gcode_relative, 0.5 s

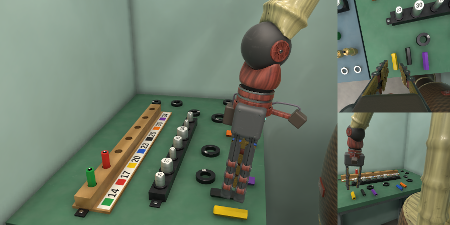R 429 262 882, 12 8 -99, -11 -99 -9, 35. Camera 419 789 1268, 24 -88 -40, -97 -25 -3

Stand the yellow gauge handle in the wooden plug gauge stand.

G91 G1 X-20.0 Y8.2 Z-16.8 A-4.6 B-4.6 C4.6 S35.2
